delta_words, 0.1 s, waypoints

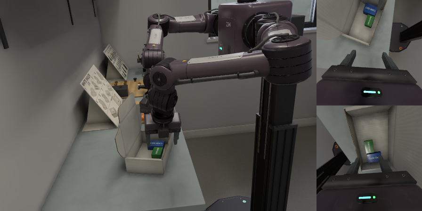R -49 488 954, -1 100 0, -96 -1 27, 56. L -25 446 766, -8 91 40, 100 5 8, 80. Base. Camera 1476, -3 38 92, 100 8 0

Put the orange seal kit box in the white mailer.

R right 9 up 8 away 17 cw 5 open 7 L right 0 tipaway 0 B500500500
